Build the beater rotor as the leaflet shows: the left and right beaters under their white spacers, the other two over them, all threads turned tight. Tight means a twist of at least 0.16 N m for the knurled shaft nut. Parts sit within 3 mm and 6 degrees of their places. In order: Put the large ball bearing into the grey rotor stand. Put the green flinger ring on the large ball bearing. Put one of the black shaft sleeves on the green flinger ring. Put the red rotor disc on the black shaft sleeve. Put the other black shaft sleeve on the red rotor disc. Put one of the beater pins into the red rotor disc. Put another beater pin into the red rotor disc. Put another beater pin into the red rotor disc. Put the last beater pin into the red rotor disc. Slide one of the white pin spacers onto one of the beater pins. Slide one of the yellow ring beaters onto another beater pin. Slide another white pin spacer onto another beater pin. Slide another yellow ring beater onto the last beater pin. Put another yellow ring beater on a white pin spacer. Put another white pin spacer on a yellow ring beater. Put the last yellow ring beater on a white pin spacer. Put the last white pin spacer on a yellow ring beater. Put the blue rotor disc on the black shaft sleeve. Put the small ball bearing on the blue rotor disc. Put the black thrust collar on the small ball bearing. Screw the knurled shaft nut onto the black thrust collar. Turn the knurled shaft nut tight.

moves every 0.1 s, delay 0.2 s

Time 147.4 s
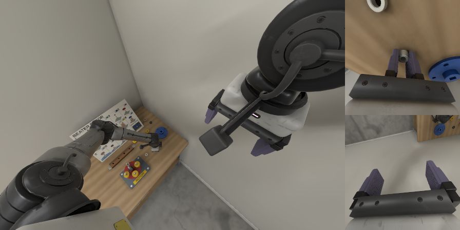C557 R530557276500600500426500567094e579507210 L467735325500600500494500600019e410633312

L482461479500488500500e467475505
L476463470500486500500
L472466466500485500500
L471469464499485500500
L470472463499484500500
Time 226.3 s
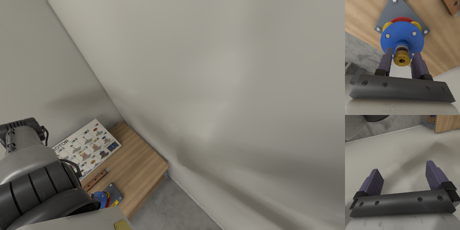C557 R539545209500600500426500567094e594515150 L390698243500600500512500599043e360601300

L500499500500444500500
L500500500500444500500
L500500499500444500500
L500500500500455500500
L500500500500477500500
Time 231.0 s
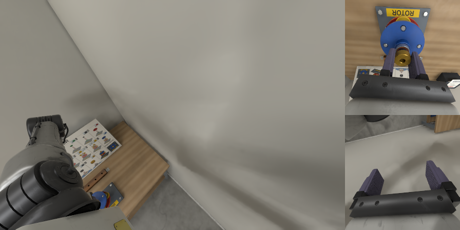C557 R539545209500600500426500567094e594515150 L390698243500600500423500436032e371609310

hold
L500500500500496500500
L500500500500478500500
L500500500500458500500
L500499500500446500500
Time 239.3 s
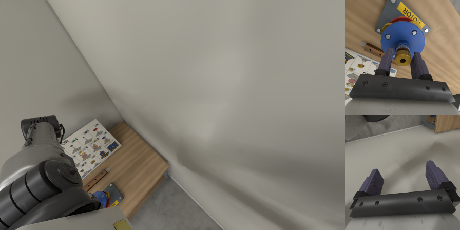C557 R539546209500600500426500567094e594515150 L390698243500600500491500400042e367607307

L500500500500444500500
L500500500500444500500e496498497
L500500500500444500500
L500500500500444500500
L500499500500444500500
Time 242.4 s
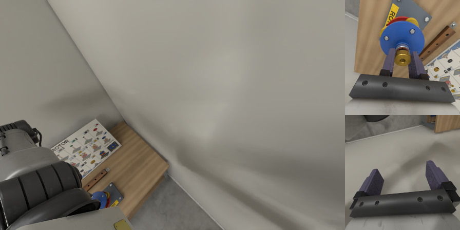C557 R539545209500600500426500567094e594515150 L390698243500600500408500538032e357600296

L500500500500542500500e505503507
L500500500500554500500
L499500500500556500500
L499500500500556500500
L499500500500556500500
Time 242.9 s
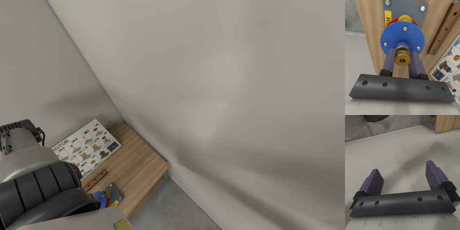C557 R539546209500600500426500567094e594515150 L390698243500600500445500583032e359601298

L499500501500557500500
L499500501500557500500
L499500501500556500500
L499500501500556500500
L499500501500556500500e506504507
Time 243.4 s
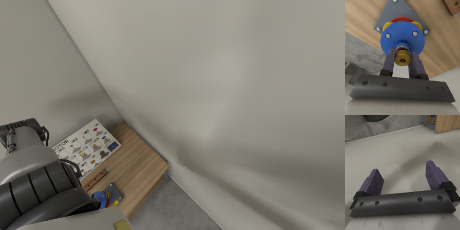C557 R539546209500600500426500567094e594515150 L390698243500600500541500591032e360602300

L499500501500557500500
L499500501500557500500
L500500501500556500500
L500500502500556500500
L500500502500556500500
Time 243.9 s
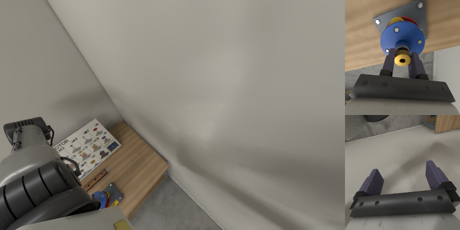C557 R539545209500600500426500567094e594515150 L390698242500600500597500525032e362604303

L500500502500556500500
L500500501500556500500
L500500501500557500500e507504507
L500500501500557500500
L501500501500556500500
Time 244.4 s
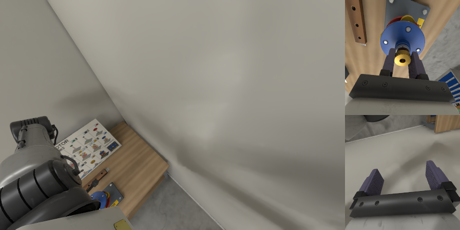C557 R539545209500600500426500567094e594515150 L390698243500600500566500425032e365606305

L501500501500556500500
L501500501500556499500
L501500501500557500500
L501500501500556500500e509506507
L501500500500553500500
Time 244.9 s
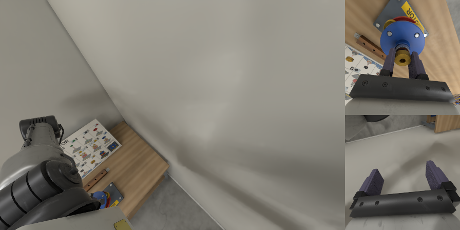C557 R539545209500600500426500567094e594515150 L390698243500600500473500404032e369608308

L500500500500534500500
L500500500500514500500
hold
hold
L500500500500500500511
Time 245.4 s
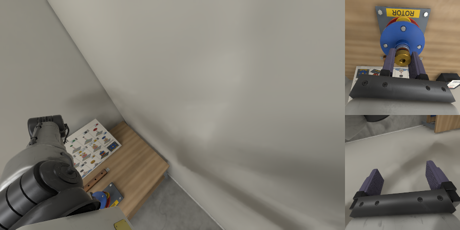C557 R539545209500600500426500567094e594515150 L390698243500600500423500437032e371609310

hold
hold
hold
hold
hold
L500500500500496500500
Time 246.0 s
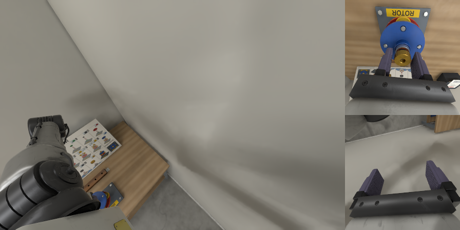C557 R539545209500600500426500567094e594515150 L390698243500600500423500437043e371609310

L500500500500477500500
L500500500500457500500
L500500500500446500500
L500500500500445500500
L500500500500444500500
L500500500500444500500
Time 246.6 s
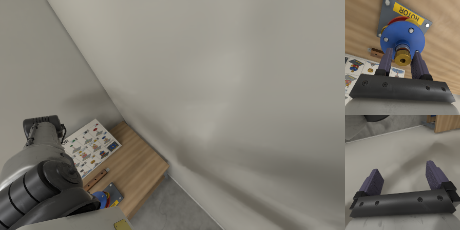C557 R539545209500600500426500567094e594515150 L390698243500600500472500404043e368607307

L500500500500444500500
L500499500500443500500
L500500500500444500500e496497496
L500500500500444500500
L501500500500444500500
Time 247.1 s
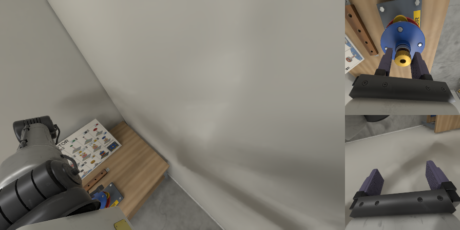C557 R539545209500600500426500567094e594515150 L390698243500600500558500418043e365605305

L500500500500443500500
L500500500501444500500
L500500500501444500500
L500500500500444500500e497498497
L500500500500444500500
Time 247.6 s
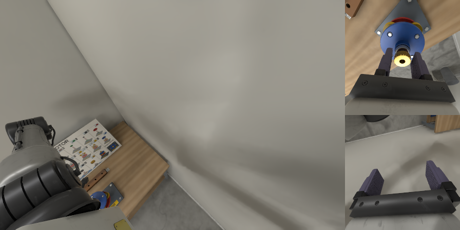C557 R539545209500600500426500567094e594515150 L390698243500600500599500514043e362603302

L500500501500443500500
L499500499500443500500
L500500500500444500500
L500500500500444500500
L500500500500444500500
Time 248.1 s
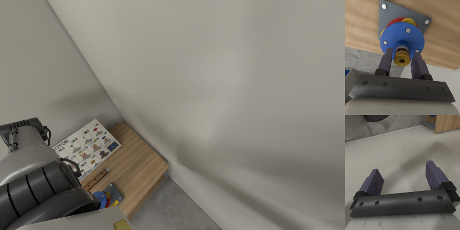C557 R539545209500600500426500567094e594515150 L390698243500600500541500591043e360602300

L500500500500444500500
L500500500500444500500e498498498
L500499500500443500500
L500500500500444500500
L500500499500448500500
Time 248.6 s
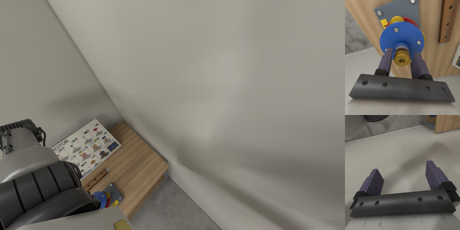C557 R539545209500600500426500567094e594515150 L390698243500600500446500584043e358601298

L500500500500466500500
L500500500500486500500
hold
hold
L500500500500500500482
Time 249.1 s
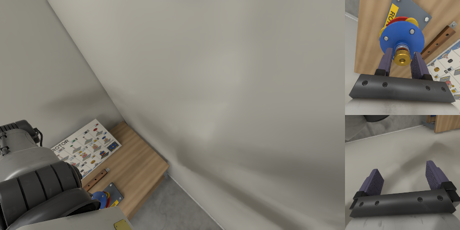C557 R539546209500600500426500567094e594515150 L390699243500600500407500538043e357600296

hold
hold
hold
hold
hold
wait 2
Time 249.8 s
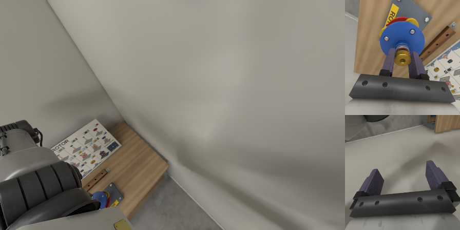C557 R539546209500600500426500567094e594515150 L390699243500600500407500538032e357600296

L500500500500504500492
L500500500500522500500
L500500500500543500500
L500500500500554500500
L500500500500556500500
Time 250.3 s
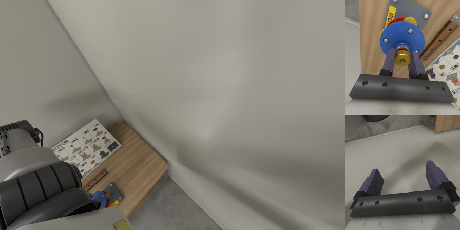C557 R539546209500600500426500567094e594515150 L390699243500600500417500556032e357600296

L499500500500556500500
L499500500500557500500
L499500501500556500500
L499500501500556500500e506503508
L499500501500557500500
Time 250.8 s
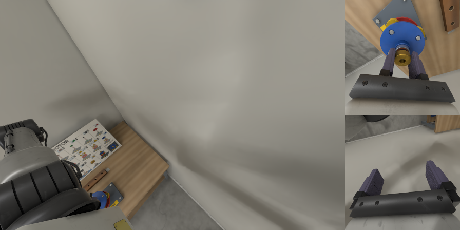C557 R539546209500600500426500567094e594515150 L390699243500600500511500599032e359602299

L499500501500557500500
L499500501500556500500
L499500501500556500500
L499500501500557500500
L500500501500556500500
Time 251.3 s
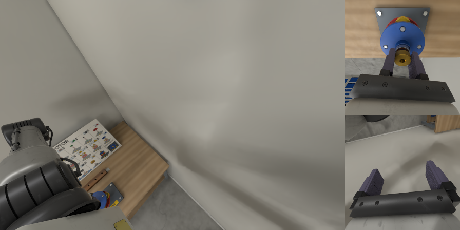C557 R539546209500600500426500567094e594515150 L390699243500600500590500544032e362604302

L500500501500556500500
L500500501500556500500
L500500501500557500500e507504508
L500500501500556500500
L500500501500556500500
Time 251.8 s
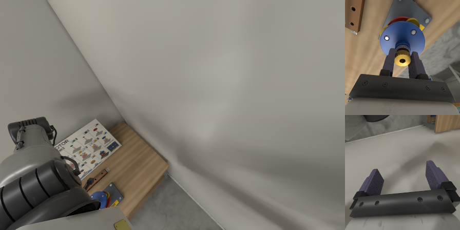C557 R539546209500600500426500567094e594515150 L390699243500600500585500448032e364605304

L500500501500556500500
L500500501500557500500
L500500501500557500500
L501500501500556500500
L501500501500556500500
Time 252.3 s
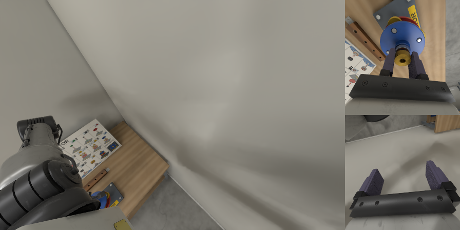C557 R539545209500600500426500567094e594515150 L390699243500600500502500400032e367607307

L501500501500556500500e510506507
L500500500500553500500
L500500500500534500500
L500500500500514500500
hold
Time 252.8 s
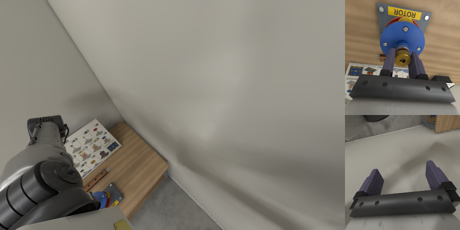C557 R539546209500600500426500567094e594515150 L390699243500600500424500435032e371610310

hold
L500500500500500500511
hold
hold
hold
L500500500500496500500
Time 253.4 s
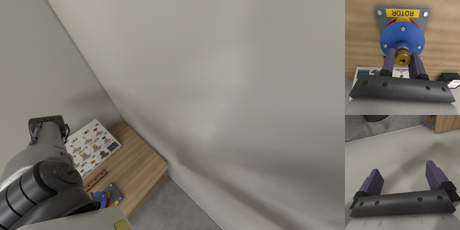C557 R539546209500600500426500567094e594515150 L390699243500600500423500437041e371610310

L500500500500477500500
L500500500500457500500
L500499500500446500500
L500499500500444500500
L500500500500444500500
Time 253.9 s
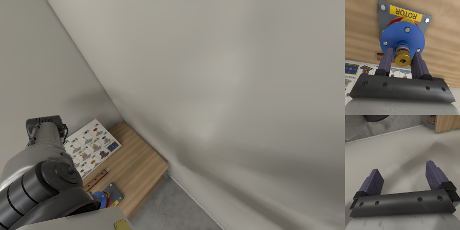C557 R539546209500600500426500567094e594515150 L390699243500600500453500412043e369608308

L500500500500444500500
L500500500500443500500
L500500500500443500500e496498497
L500500500500444500500
L501500500500444500500
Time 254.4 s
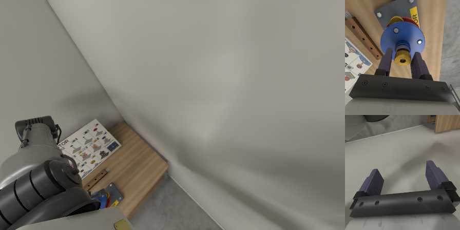C557 R539546209500600500426500567094e594515150 L390699243500600500550500413043e365606305

L500500500500444500500
L500500500500443500500
L500500500500443500500
L500500500500444500500
L500500500500444501500
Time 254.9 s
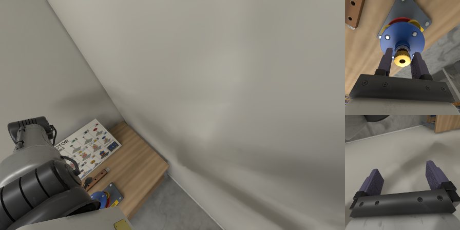C557 R539545209500600500426500567094e594515150 L390699243500600500599500485043e363604303

L500500500500444501500
L500500500500443500500
L500500500500443500500e497498497
L500500500500444500500
L500500500500444500500
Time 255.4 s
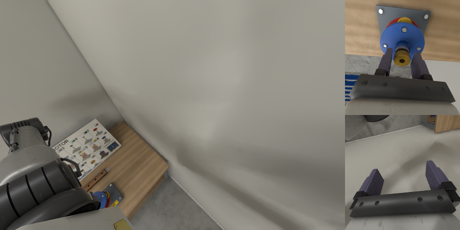C557 R539545209500600500426500567094e594515150 L390699243500600500557500582043e360602300

L499500500500443500500
L500500500500444500500
L501500500500444500500
L500500500500444500500
L500500500500443500500
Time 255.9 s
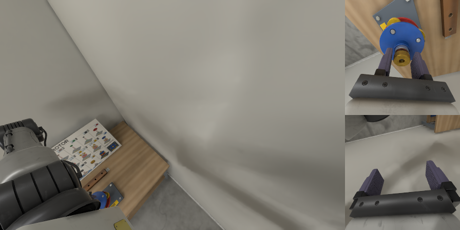C557 R539545209500600500426500567094e594515150 L390699243500600500462500593043e358601298

L500500500500443500500e497498496
L500500500500444500500
L500500500500447500500
L499499499500466500500
L500500499500486500500
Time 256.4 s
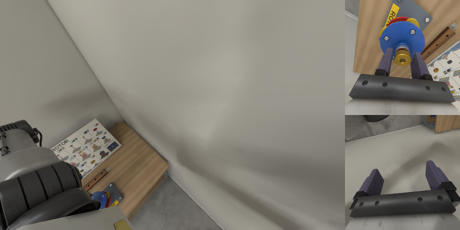C557 R539545209500600500426500567094e594515150 L390699243500600500402500518043e356599295

hold
hold
L500500501500501500482
hold
hold
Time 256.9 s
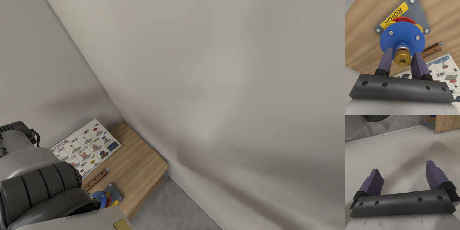C557 R539545209500600500426500567094e594515150 L390699243500600500400500497043e356599294

hold
hold
hold
L500500499500504500492
L500500499500522500500
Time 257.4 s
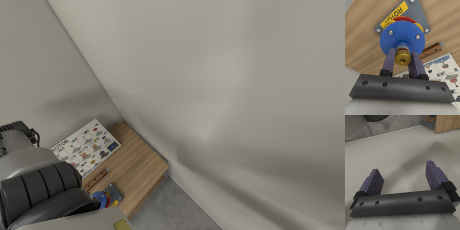C557 R539545209500600500426500567094e594515150 L390699243500600500400500497032e356599294

L500500499500542500500
L500500499500553500500
L500500499500556500500
L499500500500556500500
L499500500500556500500e506503508
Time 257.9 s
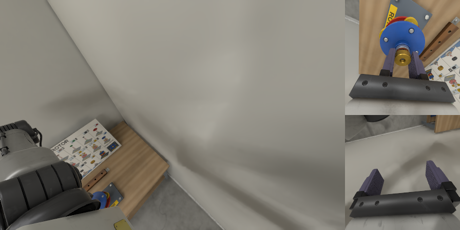C557 R539545209500600500426500567094e594515150 L390699243500600500421500562032e357600296

L499500500500556500500
L499500500500556500500
L498500500500556500500
L498500501500557500500
L498500501500557500500
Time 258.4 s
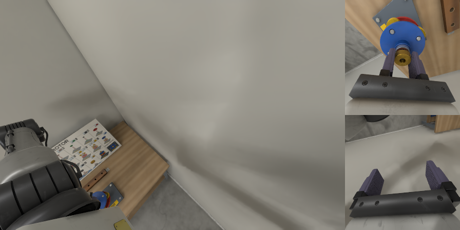C557 R539545209500600500426500567094e594515150 L391699243500600500509500600032e360602299

L498500501500556500500
L499500501500556500500
L499500502500556500500e506503507
L499500502500556500500
L499500502500556500500
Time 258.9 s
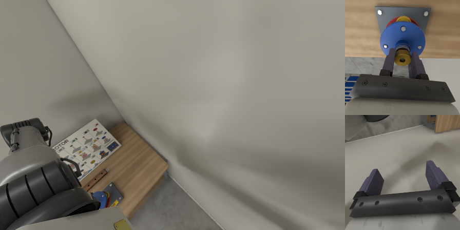C557 R539545209500600500426500567094e594515150 L390699242500600500584500555032e361603301

L499500502501556500500
L500500502501556500500
L500500502500556500500
L500500502500557500500
L501500502500556499500e507504507
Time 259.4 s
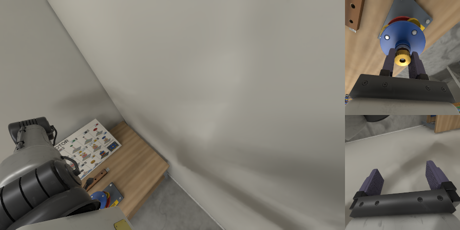C557 R539545209500600500426500567094e594515150 L390699242500600500592500460032e364605303

L501500502500556499500
L501500502500556499500
L501500501500554499500
L501500501500542499500
L501500501500529499500
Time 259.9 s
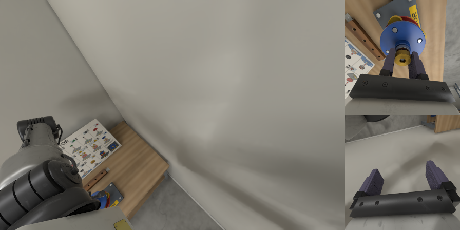C557 R539545209500600500426500567094e594515150 L390699243499600500516500401032e367607306

L501500501500522500500
L500500501500520500500
L500500501500520500500
L500500501500519500500
L500500501500513500500
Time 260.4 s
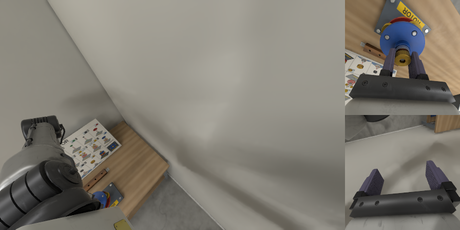C557 R539545209500600500426500567094e594515150 L390699243500600500466500406032e369608308

hold
hold
L500500500500501500512
hold
hold
hold
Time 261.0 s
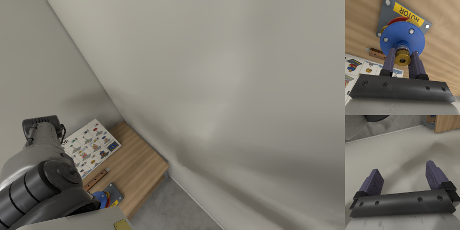C557 R539545209500600500426500567094e594515150 L390699243500600500456500410032e369608308

hold
hold
L501498500
L501490500
L498479501
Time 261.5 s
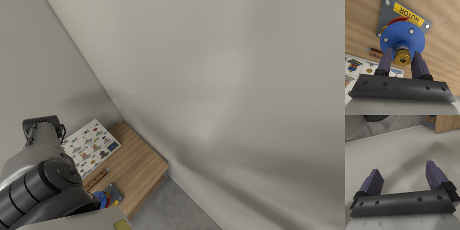C557 R539545209500600500426500567094e594515150 L390699243500600500455500411044e369608308

L488466505
L477458510
L469456514
L468459514
L474467512
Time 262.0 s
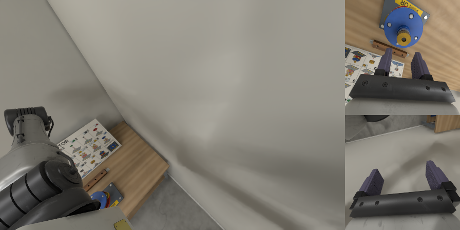C557 R539545209500600500426500567094e594515150 L382682246500600500455500411044e363589311

L482477508
L492488504
L497496501
hold
hold
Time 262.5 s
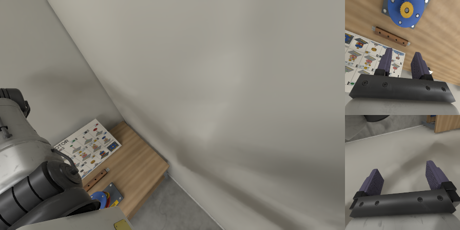C557 R539545209500600500426500567094e594515150 L374671250500600500455500410044e362573312

hold
hold
hold
hold
hold
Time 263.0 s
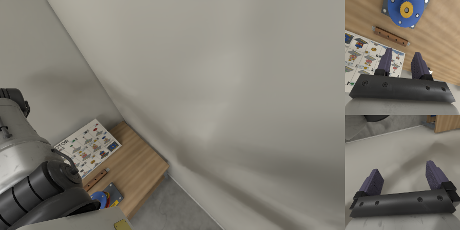C557 R539545209500600500426500567094e594515150 L374671250500600500455500411044e362573312

hold
hold
hold
hold
hold
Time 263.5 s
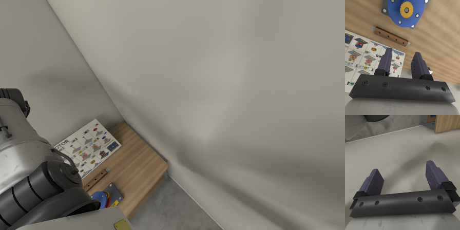C557 R539545209500600500426500567094e594515150 L374671250500600500455500411044e362573312

done
